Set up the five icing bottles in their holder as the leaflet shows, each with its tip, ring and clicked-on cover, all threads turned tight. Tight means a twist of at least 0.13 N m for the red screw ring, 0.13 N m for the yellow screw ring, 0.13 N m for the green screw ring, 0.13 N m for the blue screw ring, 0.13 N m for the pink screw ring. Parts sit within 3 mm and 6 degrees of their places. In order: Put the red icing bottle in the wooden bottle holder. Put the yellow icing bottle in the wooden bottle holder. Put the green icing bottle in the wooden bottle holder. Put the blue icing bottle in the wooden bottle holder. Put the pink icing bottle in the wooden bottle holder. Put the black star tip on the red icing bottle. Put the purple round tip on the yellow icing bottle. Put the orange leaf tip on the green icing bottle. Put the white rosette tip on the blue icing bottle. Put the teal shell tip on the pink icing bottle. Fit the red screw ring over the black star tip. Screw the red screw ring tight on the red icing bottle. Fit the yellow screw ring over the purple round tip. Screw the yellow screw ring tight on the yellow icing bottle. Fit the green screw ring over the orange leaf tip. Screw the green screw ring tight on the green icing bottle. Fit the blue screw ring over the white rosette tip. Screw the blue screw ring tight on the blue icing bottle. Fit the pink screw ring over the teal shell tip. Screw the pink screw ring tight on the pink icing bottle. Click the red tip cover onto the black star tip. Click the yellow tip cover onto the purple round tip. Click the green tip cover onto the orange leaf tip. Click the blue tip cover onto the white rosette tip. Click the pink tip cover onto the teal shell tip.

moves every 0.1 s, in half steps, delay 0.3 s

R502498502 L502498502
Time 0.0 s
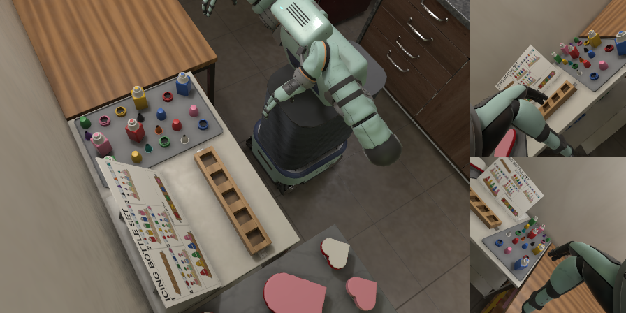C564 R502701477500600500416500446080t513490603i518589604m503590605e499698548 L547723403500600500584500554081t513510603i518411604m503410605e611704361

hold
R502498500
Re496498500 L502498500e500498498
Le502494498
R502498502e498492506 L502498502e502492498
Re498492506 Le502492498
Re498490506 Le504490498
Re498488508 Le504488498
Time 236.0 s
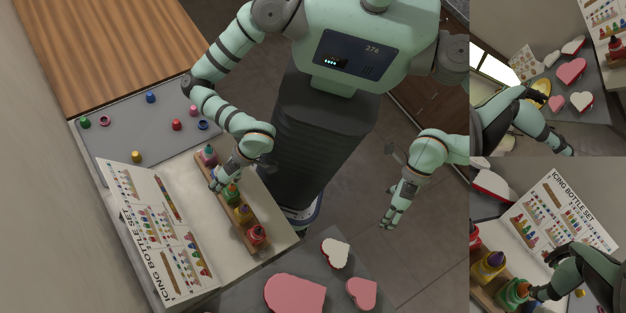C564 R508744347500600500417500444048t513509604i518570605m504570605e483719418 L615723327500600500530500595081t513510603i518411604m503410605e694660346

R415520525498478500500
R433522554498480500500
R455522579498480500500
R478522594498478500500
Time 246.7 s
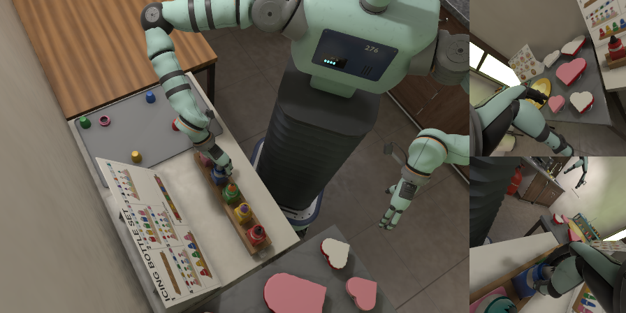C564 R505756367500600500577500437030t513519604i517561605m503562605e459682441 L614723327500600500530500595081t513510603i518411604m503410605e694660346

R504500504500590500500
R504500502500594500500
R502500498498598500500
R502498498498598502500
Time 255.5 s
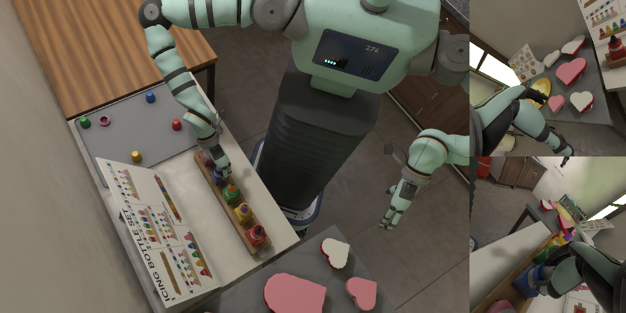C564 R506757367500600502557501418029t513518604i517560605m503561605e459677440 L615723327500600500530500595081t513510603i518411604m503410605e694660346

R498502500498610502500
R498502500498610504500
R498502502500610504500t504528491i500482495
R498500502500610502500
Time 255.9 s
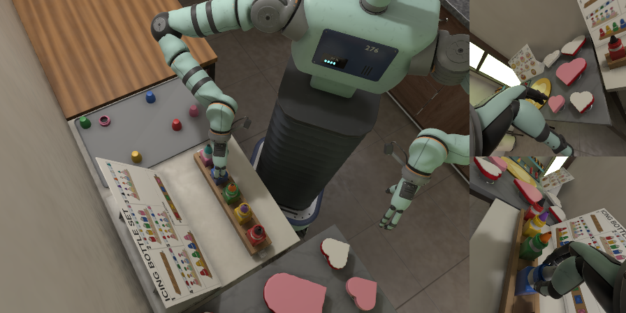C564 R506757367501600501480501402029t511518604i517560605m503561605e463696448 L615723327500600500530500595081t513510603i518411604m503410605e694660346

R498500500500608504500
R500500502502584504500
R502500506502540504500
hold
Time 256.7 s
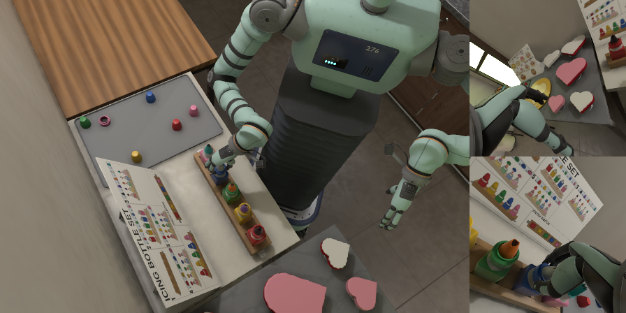C564 R505757366500600500403500475029t512518604i518559605m503561605e504738439 L615723327500600500530500595081t513510603i518411604m503410605e694660346

Rt500499500i500501500m500501500
Rt500499500i500501500m500501500
Rt500498500i500501500m500502500
Rt500498500i500502500m500502500
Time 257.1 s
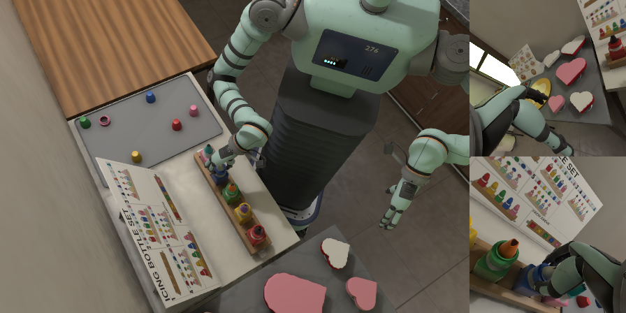C564 R505757366500600500403500475032t512517604i518561606m503562605e504738439 L615723327500600500530500595081t513510603i518411604m503410605e694660346

Rt500493500i500507500m500507500
Rt500494500i499508499m500505500
Rt500496500i499505499m500502500
Rt500499500i500501500
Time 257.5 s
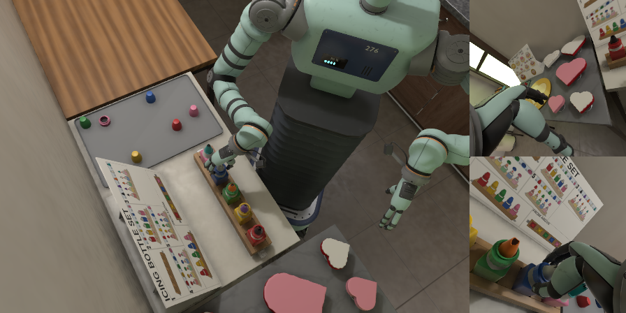C564 R505757366500600500403500475037t512515604i518563606m503565605e504738439 L614723327500600500530500595081t513510603i518411604m503410605e694660346

R498498502500478500500i500499500e456480509
R498496500500436500500e377430521
R498494502500406500500i500499500
R498496506500398498500
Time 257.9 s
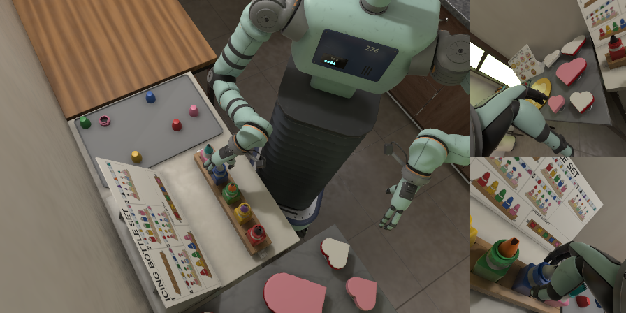C564 R506757366500600500404500473046t512510604i518569605m503568605e504738439 L615723327500600500530500595081t513510603i518411604m503410605e694660346

R498496506500396496500
R500494504500396498500
R502494504500396498500
R502496504502396496500
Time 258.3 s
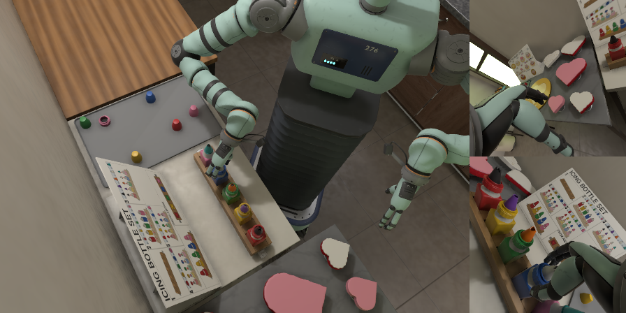C564 R505757367499600500443500418045t512510605i518568605m503568605e476717444 L614723327500600500530500595081t513510603i518411604m503410605e694660346

R500496504500400496500
R498496502500410496500
R496496502500416498500
R496494500498420498500
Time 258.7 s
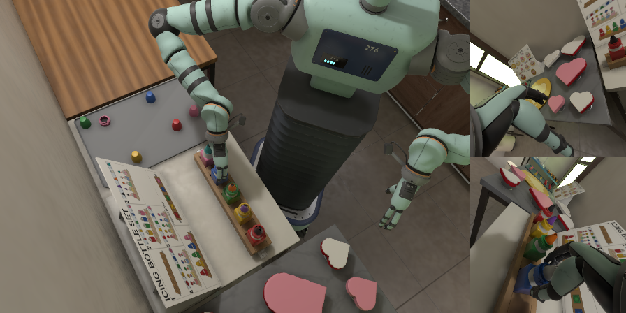C564 R506757367499600501518502402045t512510605i518568605m503568605e462693448 L614723327500600500530500595081t513510603i518411604m503410605e694660346

R496494500500422498500
R500494500500416500500
R502494500500406498500
R502496502502400498500
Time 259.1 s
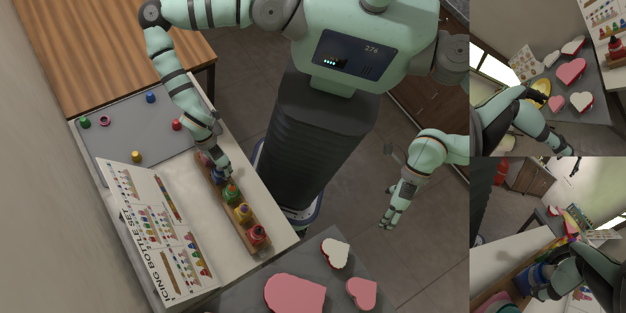C564 R505757367499600500573501431045t512510605i518568605m503568605e459678439 L614723327500600500530500595081t513510603i518411604m503410605e694660346

R502496500502396498500
R502496500500396500500
R502496500500396500500
R502496500502396500500
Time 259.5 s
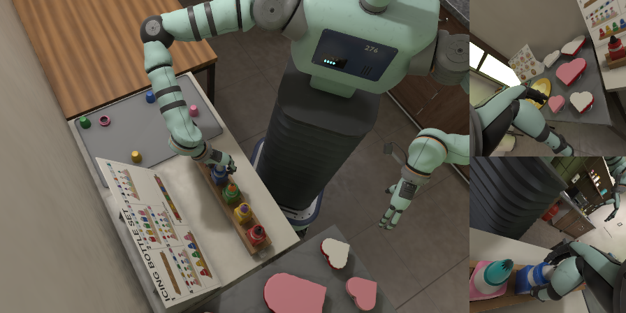C564 R504757367500600500600500496045t512510605i518568605m503568605e460682430 L614723327500600500530500595081t513510603i518411604m503410605e694660346

R502496500502398502500e533500420
R502496500500398502500
R500496502500396502500
R500496502500396502500
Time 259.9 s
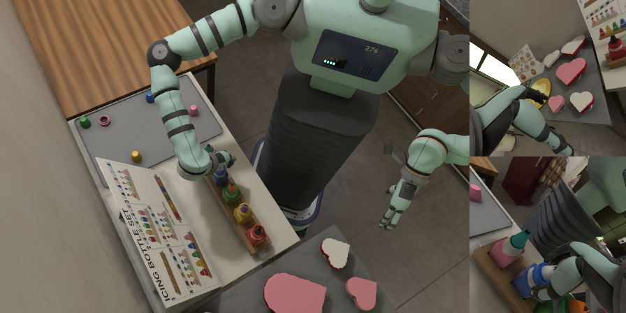C564 R505757367501600500573499568045t512510605i518568605m503568605e466687414 L614723327500600500530500595081t513510603i518411604m503410605e694660346

R502496500500396502500e525492456
R502496500500396502500
R500496500500396502500
R502498500500396502500
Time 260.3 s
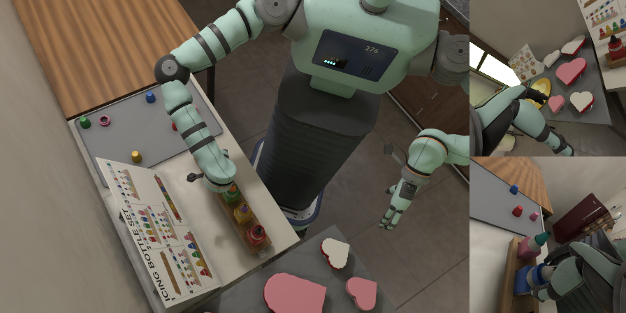C564 R504757367501600500504500600045t512510605i518568605m503568605e472686402 L614723327500600500530500595081t513510603i518411604m503410605e694660346

R502498502500398500500
R502496502500418500500
R500496502500460502500
R500498502500490502500
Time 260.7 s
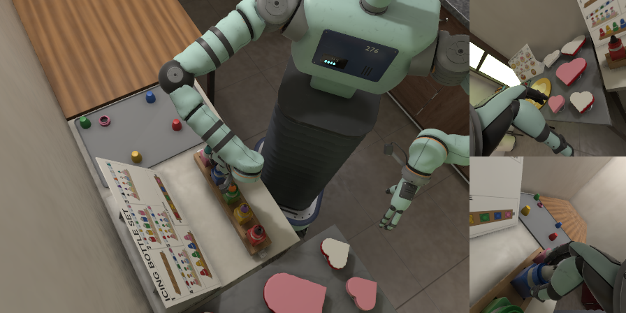C564 R505757366500600500431500573045t512510605i518568605m503568605e475686397 L615723327500600500530500595081t513510603i518411604m503410605e694660346

hold
hold
hold
hold
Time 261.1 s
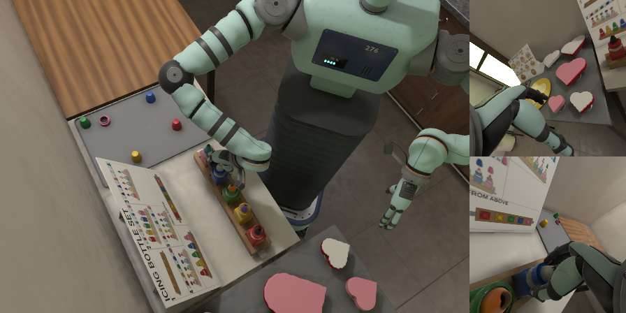C564 R505757367500600500414500551045t512510605i518568605m503568605e474688399 L614723327500600500530500595081t513510603i518411604m503410605e694660346

hold
Rt501506500i500494500m501494500
Rt501511500i500489500m501489500
Rt500512500i500489500m500489500
Rt500503500i500498500m500499500
Rt501513497i499493498m500498498
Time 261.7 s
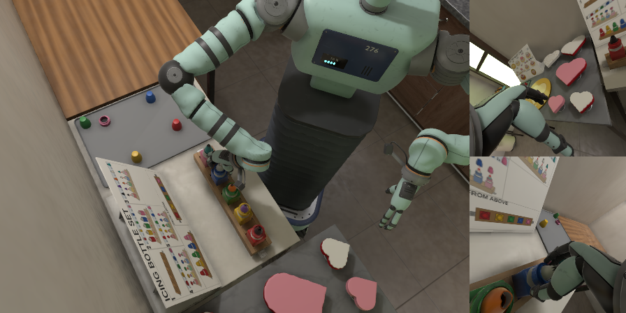C564 R505757366500600500414500551043t512511605i518567605m503567605e474688399 L614723327500600500530500595081t513510603i518411604m503410605e694660346

Rt502525493i499486496m500494497
Rt503528490i499482494m500491496
Rt503529490i500480494m500489497
R500498502500524500500i500479494m501488497
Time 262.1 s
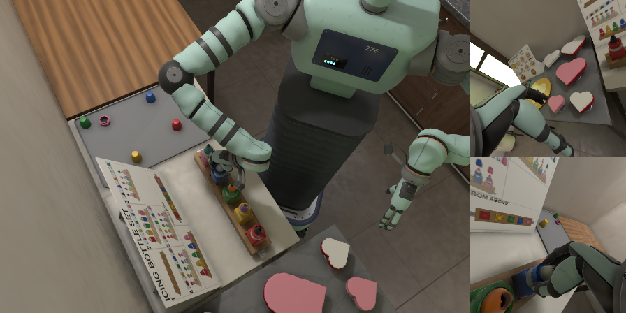C564 R505757366500600500414500551032t513516605i518561606m503561606e474688399 L614723327500600500530500595081t513510603i518411604m503410605e694660346

R498500502500566500500e505492490
R498500502500596498500
R500502502500604498500
R500502504500606500500
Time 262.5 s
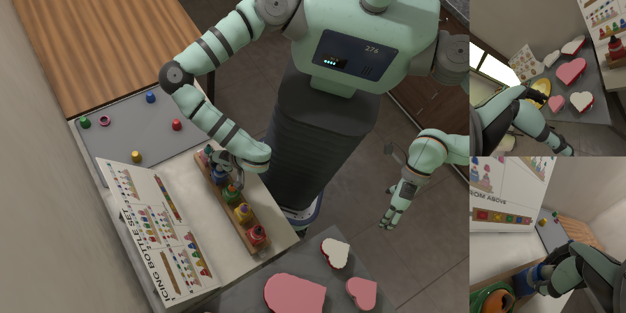C564 R505757366500600500418500557030t512518604i519561605m503560605e475688398 L614723327500600500530500595081t513510603i518411604m503410605e694660346

R498502504500606500500
R498502504500606500500
R500502504498606500500
R500502504498606500500
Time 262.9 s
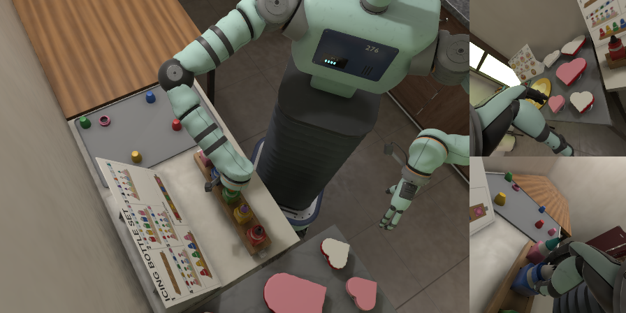C564 R505757367500600500480500598029t512518604i519560605m504560605e474685398 L614723327500600500530500595081t513510603i518411604m503410605e694660346

R500502504500606498500t505530490
R500502502500606498500
R500502502498604500500
R500502504498604500500
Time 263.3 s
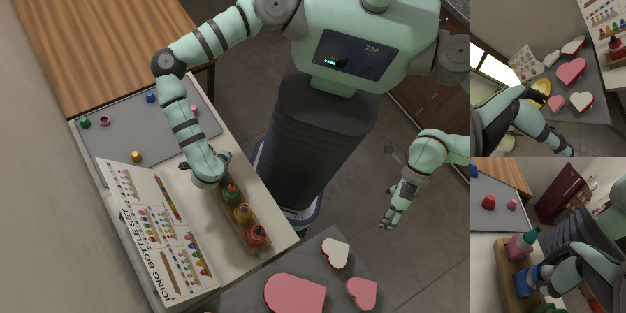C564 R505757367499600500558501582029t512518604i519560605m504560605e468685407 L614723327500600500530500595081t513510603i518411604m503410605e694660346

R500502504498606498500
R500502502498606498500
R500504502500606500500
R498504502500598500500
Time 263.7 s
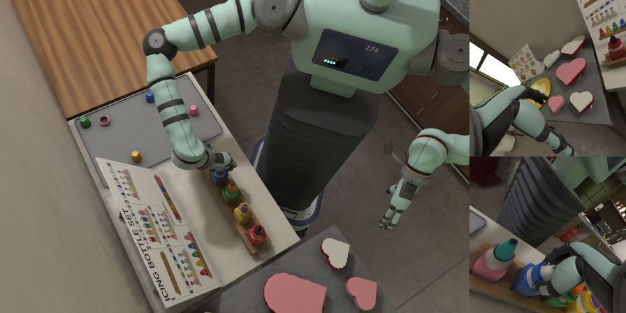C564 R505757367499600500599501515029t513517605i519560605m504559605e462683423 L614723327500600500530500595081t513510603i518411604m503410605e694660346

R500502504498584500500
R502502504498574500500
R504504504500578498500e507554552
R504504504500590500500
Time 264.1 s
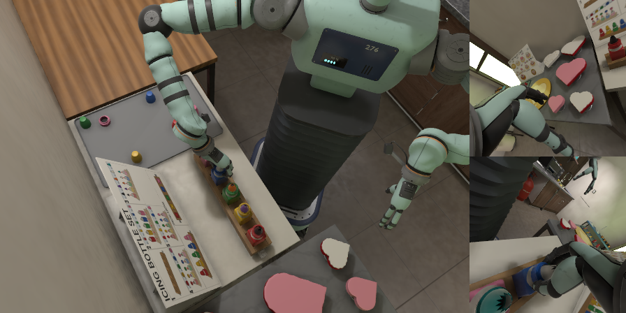C564 R505757367499600501580501440029t514517605i519560605m504559605e459678436 L615723327500600500530500595081t513510603i518411604m503410605e694660346

R500504502498602502500
R500502500496606502500
R500502500498608502500
R500502500498608502500
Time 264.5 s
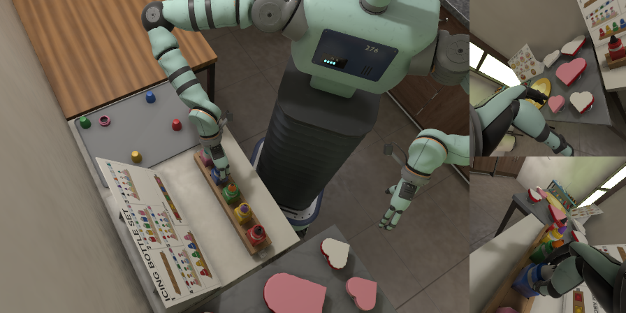C564 R505757367500600502531502405029t512517605i519560605m504559605e460685445 L614723327500600500530500595081t513510603i518411604m503410605e694660346

R500502500498596502500
R500502502500580504500
R500502502502564504500t507531489m500490497
R500502502500550502500
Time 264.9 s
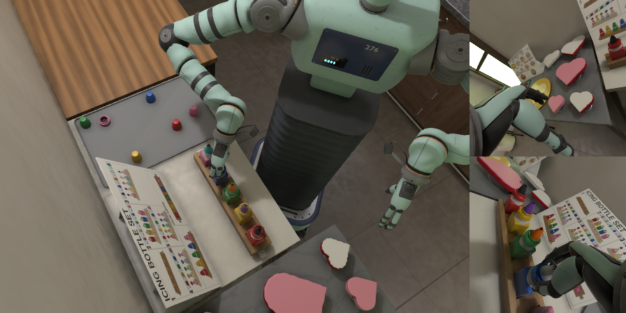C564 R505757367501600500452501412029t513517605i519560605m504559605e470708446 L614723327500600500530500595081t513510603i518411604m503410605e694660346

R498502502500534502500
R498502504500516502500
Rt511531489i497482494
hold
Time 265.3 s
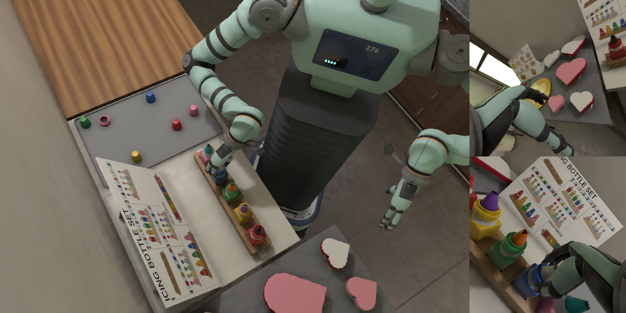C564 R505758366501600500416501446029t509517604i520559605m504560605e485727442 L615723327500600500530500595081t513510603i518411604m503410605e694660346

hold
Rt506516496i499490497m500494498
Rt499500500i501500500m500499500
Rt497499500i501501500m500501500
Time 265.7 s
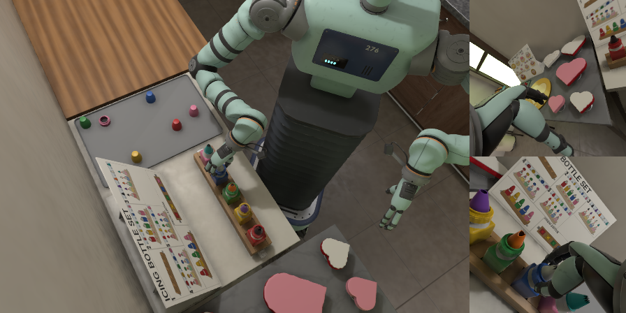C564 R505758366500600500413500451030t510517604i519559605m504560605e489729442 L615723327500600500530500595081t513510603i518411604m503410605e694660346

Rt497499500i500502500m500502500
Rt498499500i500502500m500502500
R500498502t499498499i500503500m500503500
Rt501493499i500508500m500508500
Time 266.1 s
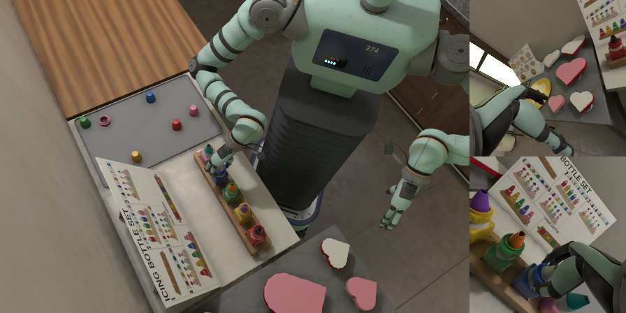C564 R505758366500600500412500452033t511515605i520560605m504561606e489729442 L615723327500600500530500595081t513510603i518411604m503410605e694660346

Rt502493500i499508500
Rt503496500i498505500m500504500
hold
R500482502t501501500
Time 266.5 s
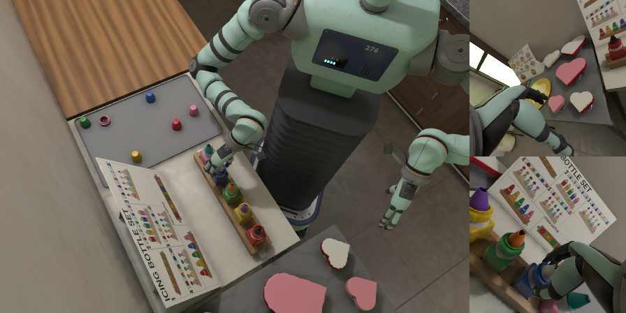C564 R505758367500600500412500452040t510512604i520564605m504565606e489729442 L614723327500600500530500595081t513510603i518411604m503410605e694660346

R500454502
R496438504
R489438509500498500500e525516490
R469452518500496500500e489494509
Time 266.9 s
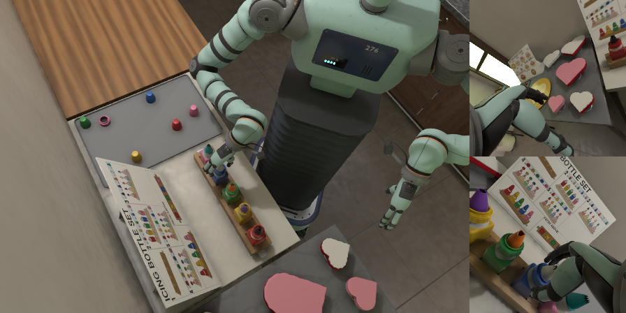C564 R505757366500600500412500452048t512508604i518569605m504570606e490730442 L614723327500600500530500595081t513510603i518411604m503410605e694660346

R444474529500492500500e438458540
R424490541502486500500e412426569
R413498547502484500500e415410591
R411506549500484500500
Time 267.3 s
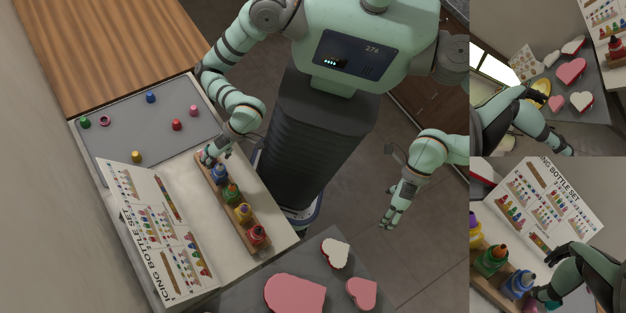C564 R502744368500600500413500451048t512509604i518569605m504570606e493732442 L615723327500600500530500595081t513510603i518411604m503410605e694660346

R411514547498484500500
R413518547498484500500
R415522545498484500500
R415524545500484500500
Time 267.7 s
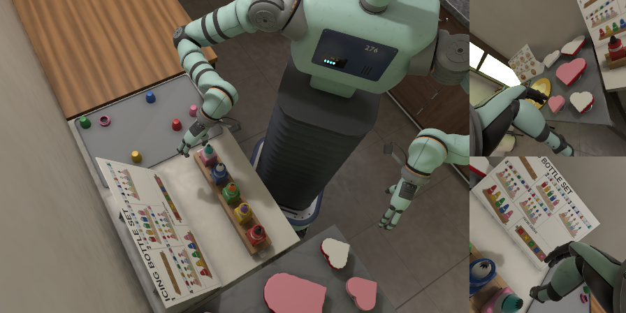C564 R483745378501600501419501441048t512509604i518569605m504570606e476714460 L614723327500600500530500595081t513510603i518411604m503410605e694660346

R415524547500484500500
R415524547498486500500
R415526545498486500500
R415526545500484500500
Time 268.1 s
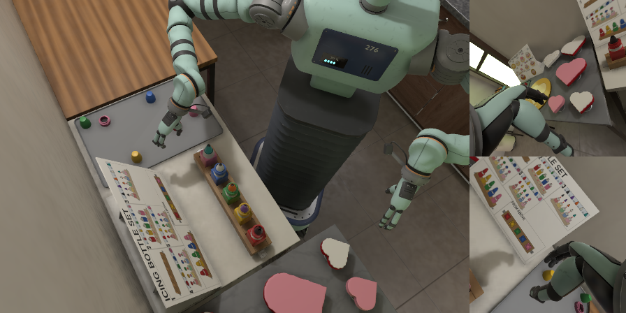C564 R464750388501600501427501431048t512509604i518569605m504570606e473698478 L614723327500600500530500595081t513510603i518411604m503410605e694660346

R415526547500484502500
R415524547498484502500
R417524545498484500500
R417524545500484500500
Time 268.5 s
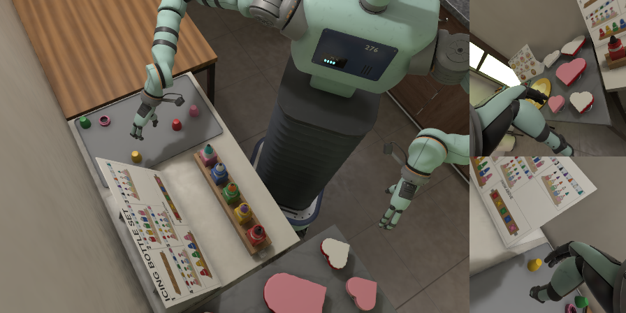C564 R444756398501600501436502423048t512509604i518569605m504570606e472688484 L614723327500600500530500595081t513510603i518411604m503410605e694660346

R411522545500486502500e486504473
R409520546500486504500
R418522543500486502500
R436524536500488500500
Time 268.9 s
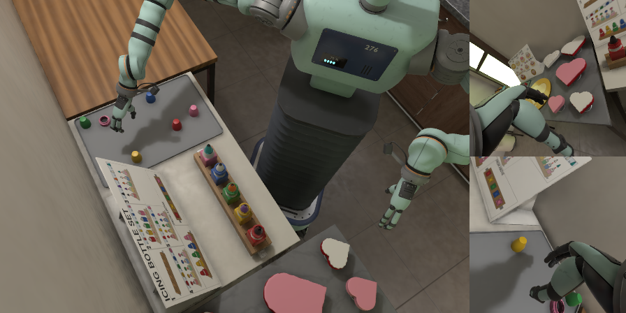C564 R425763408502600501446502416048t512509604i518569605m504570606e468678480 L614723327500600500530500595081t513510603i518411604m503410605e694660346

R459528524500490500500
R481522513500494502500
hold
hold
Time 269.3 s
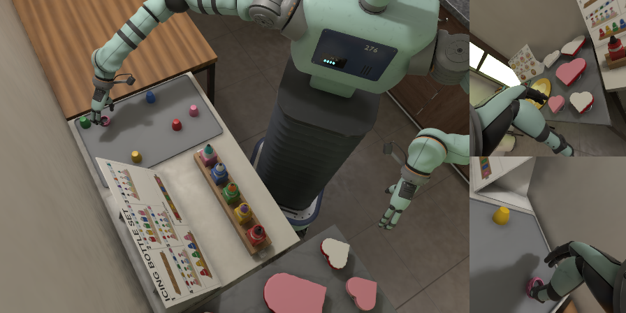C564 R406768418501600501455501411048t512509604i518569605m504570606e470694475 L614723327500600500530500595081t513510603i518411604m503410605e694660346

hold
hold
hold
hold
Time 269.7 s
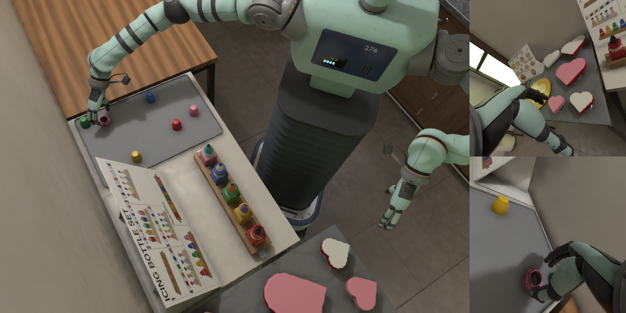C564 R403771419500600501457501410048t512509604i518569605m504570606e470698472 L614723327500600500530500595081t513510603i518411604m503410605e694660346

hold
R504496500
hold
hold
hold
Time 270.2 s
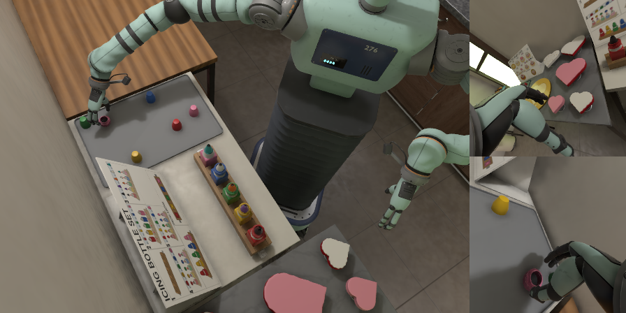C564 R403772419500600501457501410048t512509604i518569605m504570606e470699472 L614723327500600500530500595081t513510603i518411604m503410605e694660346

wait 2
R500508502
R498522502
R498528502
R502526502498500500500
R502516502
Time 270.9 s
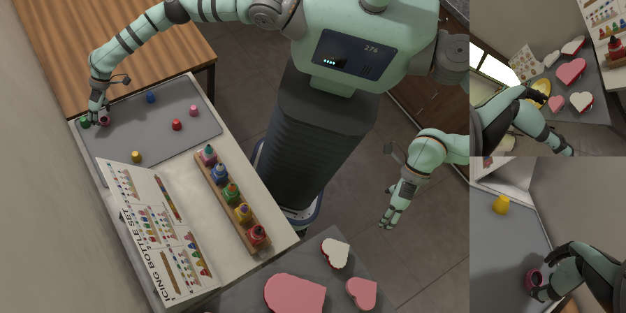C564 R403773419500600501457501410048t512509604i518569605m504570606e470699471 L614723327500600500530500595081t513510603i518411604m503410605e694660346

R502508502
R502502502
hold
hold
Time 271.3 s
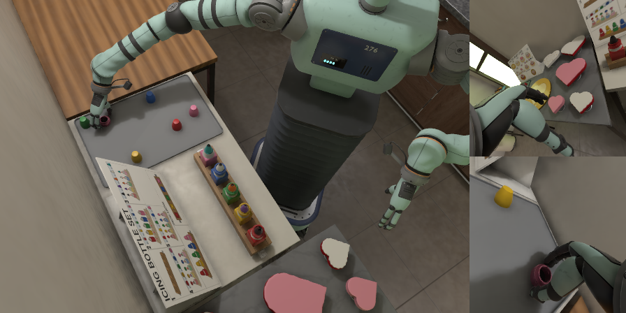C564 R403779419501600500457500410048t512509604i518569605m504570606e471704467 L614723327500600500530500595081t513510603i518411604m503410605e694660346

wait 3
R500494502
hold
R502496502
hold
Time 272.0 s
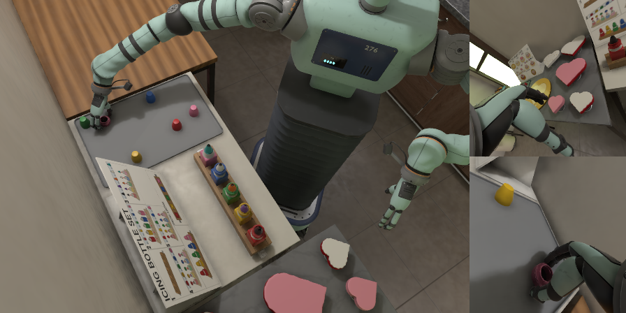C564 R403780420500600500457500410048t512509604i518569605m504570606e471705467 L614723327500600500530500595081t513510603i518411604m503410605e694660346

hold
Rt500506500i500494500m499494500
Rt500512500i500489500m499488500
Rt500512500i500488500m500488500
Rt501502500i500498500m500499499
Rt501512497i500494498m500498498
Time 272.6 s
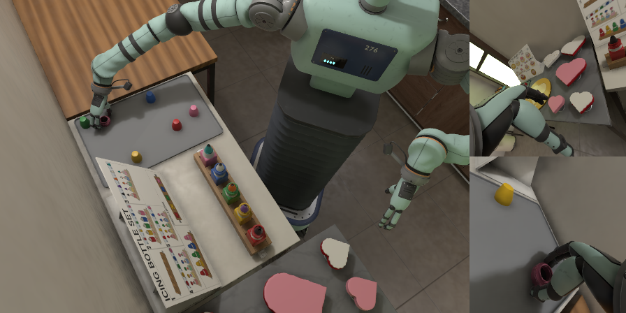C564 R403780420500600500457500410042t512512604i518566605m503566606e471705466 L614723327500600500530500595081t513510603i518411604m503410605e694660346

Rt502524493i499487496m500494497
Rt503528491i499482495m501491497
Rt502522494i499485496m501493498
R504480500500498500500t502523493i499483495m501490497
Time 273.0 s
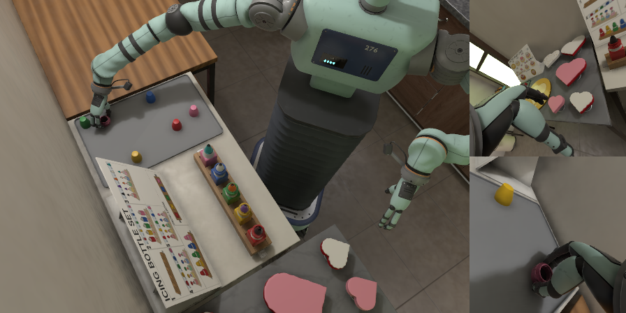C564 R403780420500600500457500410031t513517604i518562605m503562605e471705466 L614723327500600500530500595081t513510603i518411604m503410605e694660346

R508454498i499483496
R527442490500492502500
R555448481500482500500t503527491i499482495
R577456473500476498500t503528490i499481494m500490497e503452548
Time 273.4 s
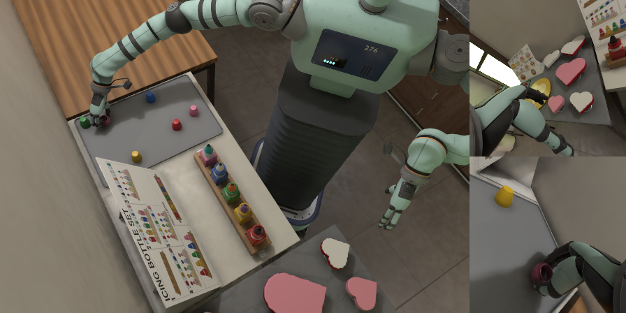C564 R403777419500600500458500409030t513518604i518561605m503561605e471704467 L614723327500600500530500595081t513510603i518411604m503410605e694660346

R592460466498472498500e503454542
R598462464498468498500e504460534
R598464464500468498500e501462524
R598462462500468500500e497462514
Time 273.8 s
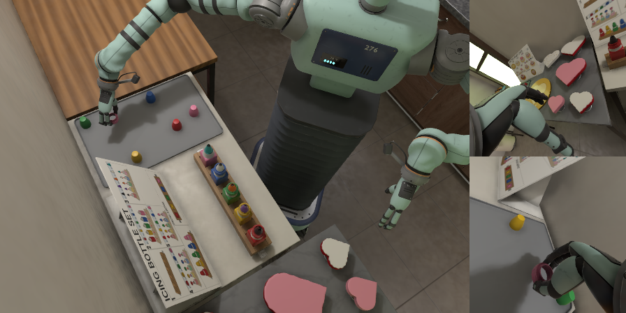C564 R416767415500600501470500404030t513518604i517561605m503561605e471694478 L614723327500600500530500595081t513510603i518411604m503410605e694660346

R600462462500466498500e496468508
R598462464498468498500e494466502
R596462464498468498500e492468496
R598462462500468498500e489476487
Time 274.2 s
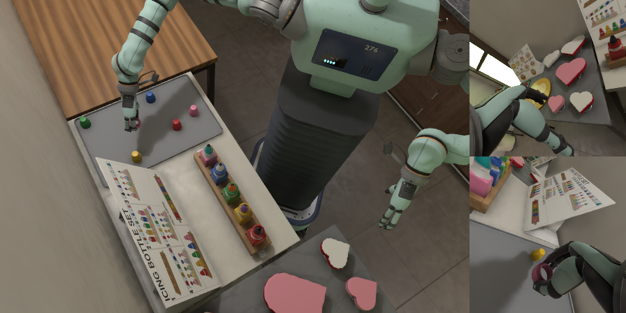C564 R437759406499600501494501400029t513519604i517561605m502561605e471684484 L614723327500600500530500595081t513510603i518411604m503410605e694660346

R598462462500468498500e487476481
R598462464500468498500
R598464464500468498500
R598462462500468498500
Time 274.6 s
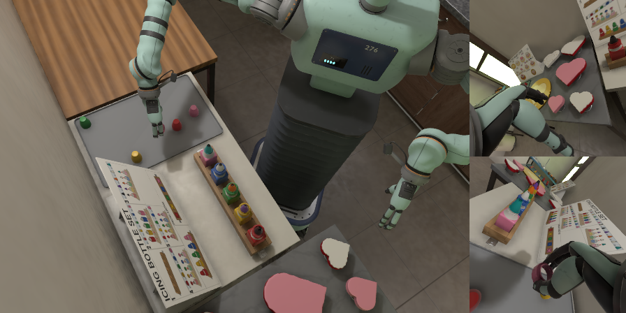C564 R458752398499600500518501402029t513519604i517561605m502561605e469677484 L614723327500600500530500595081t513510603i518411604m503410605e694660346

R598462462498468498500t502527490
R590466466498470498500
R578474471500474498500
R559492478500480500500
